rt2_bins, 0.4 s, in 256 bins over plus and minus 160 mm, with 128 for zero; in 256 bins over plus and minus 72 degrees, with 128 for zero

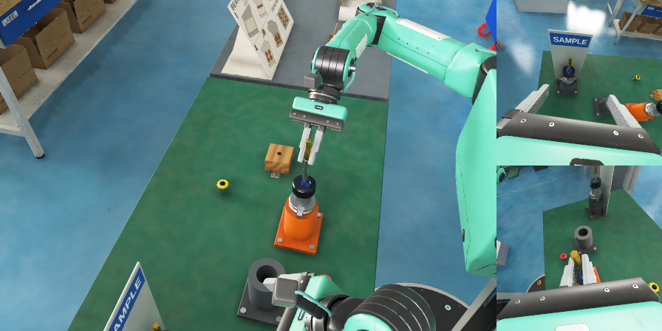R 467 -19 273, 11 76 -64, 99 -15 -1, 11. L 486 391 362, 71 -18 -68, -21 -98 3, 110. Base. Camera 429 635 943, 17 -66 -73, -97 -23 -2

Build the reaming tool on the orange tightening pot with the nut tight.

0 128 128 122 128 128 128 255 128 128 128 128 128 128 0 128 128 128
